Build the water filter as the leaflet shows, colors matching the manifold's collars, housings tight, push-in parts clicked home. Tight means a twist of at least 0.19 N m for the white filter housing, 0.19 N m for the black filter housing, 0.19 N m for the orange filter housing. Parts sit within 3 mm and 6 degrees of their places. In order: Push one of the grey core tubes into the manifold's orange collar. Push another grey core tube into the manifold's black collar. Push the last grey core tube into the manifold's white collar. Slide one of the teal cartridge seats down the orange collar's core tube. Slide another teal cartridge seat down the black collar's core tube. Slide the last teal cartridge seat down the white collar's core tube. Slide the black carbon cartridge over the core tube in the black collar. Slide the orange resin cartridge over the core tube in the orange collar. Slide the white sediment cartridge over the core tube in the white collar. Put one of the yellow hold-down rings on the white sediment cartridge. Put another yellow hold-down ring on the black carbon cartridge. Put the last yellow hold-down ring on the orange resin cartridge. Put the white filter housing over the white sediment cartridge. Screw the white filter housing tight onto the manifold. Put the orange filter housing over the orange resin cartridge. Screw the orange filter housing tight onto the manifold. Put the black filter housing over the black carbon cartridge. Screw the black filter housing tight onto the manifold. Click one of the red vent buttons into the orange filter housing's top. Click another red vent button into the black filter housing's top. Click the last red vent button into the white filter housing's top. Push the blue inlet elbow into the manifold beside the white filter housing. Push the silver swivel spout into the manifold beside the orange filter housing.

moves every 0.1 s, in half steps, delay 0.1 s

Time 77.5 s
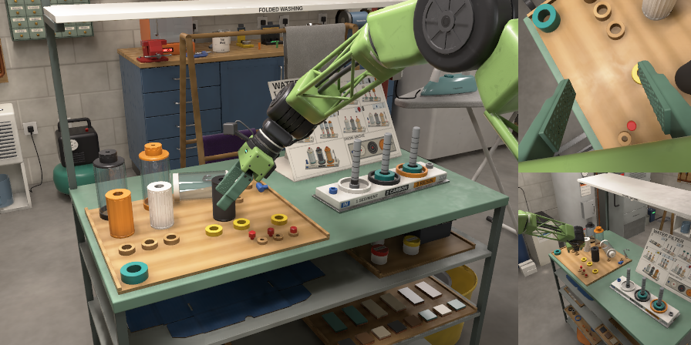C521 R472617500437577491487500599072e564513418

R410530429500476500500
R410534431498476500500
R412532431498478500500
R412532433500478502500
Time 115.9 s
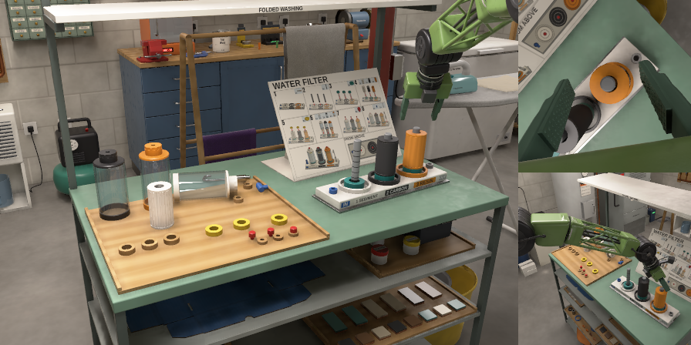C521 R609596598504586550600500493074e612503457

hold
hold
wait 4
R500500502
hold
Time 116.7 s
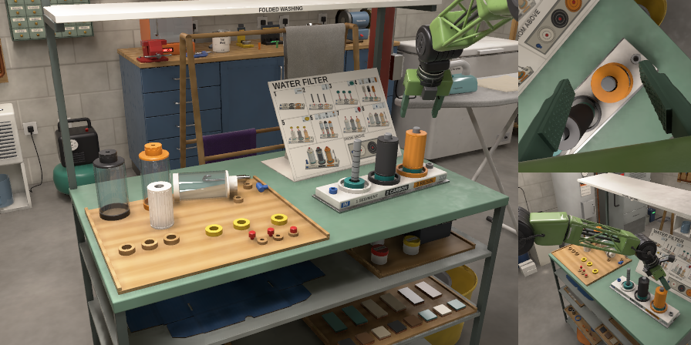C521 R609595598504586550600500493074e612503457

hold
R502500500
hold
hold
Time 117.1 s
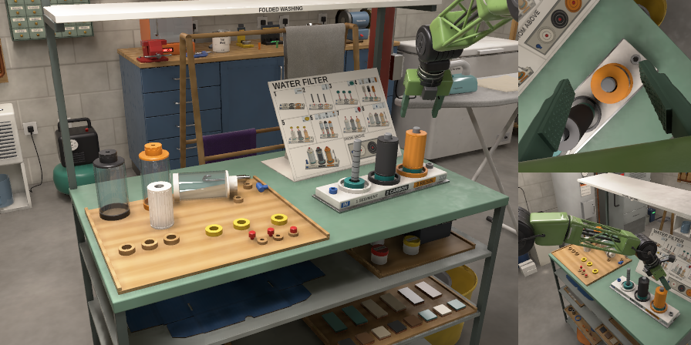C521 R609595598504586550600500493074e612503457

B499500502
B499500507
R498500500 B498500509
hold
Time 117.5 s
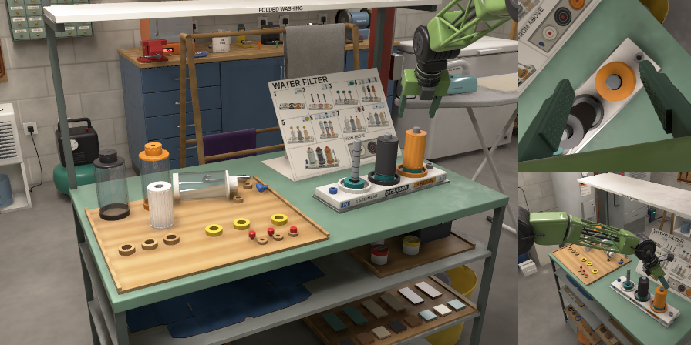C521 R606595597503586550600500494074e611503456

hold
hold
hold
hold
R475502491498496500500
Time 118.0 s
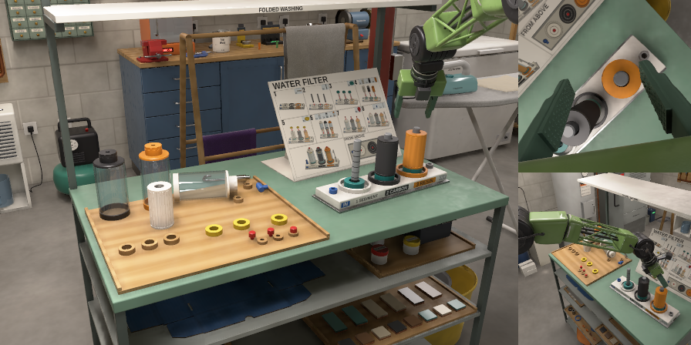C521 R604595597503586550600500495074e610503456

R445502478496492500500
R418502466492490501500
R405504460490488499500
R395506459490486499500
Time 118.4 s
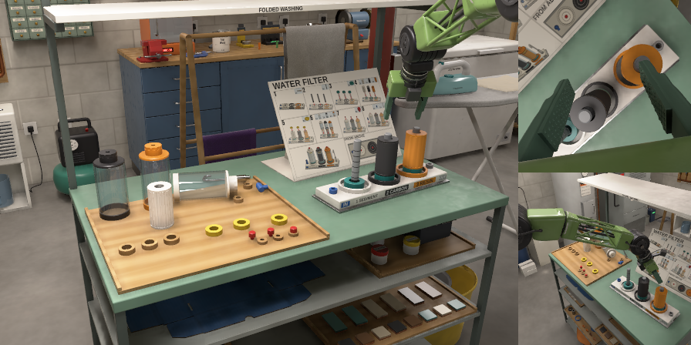C521 R594596593500588548600500500074e605501454

R395504457490486499500
R397506457490486501500
R395506457490486499500
R397504457490486499500
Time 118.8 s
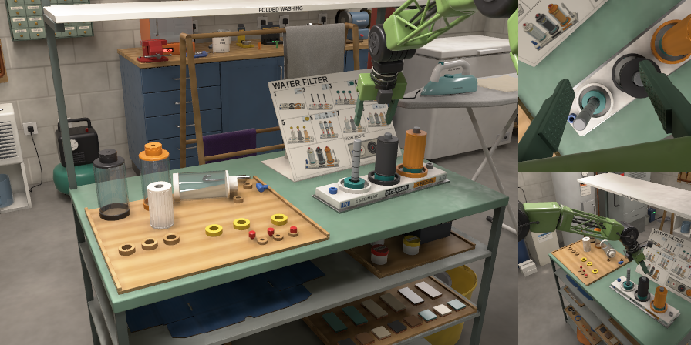C521 R572597584496591541600500510074e595500451

R397504457490486499500
R397504457490486499500
R395506457490486499500
R397506457492486499500
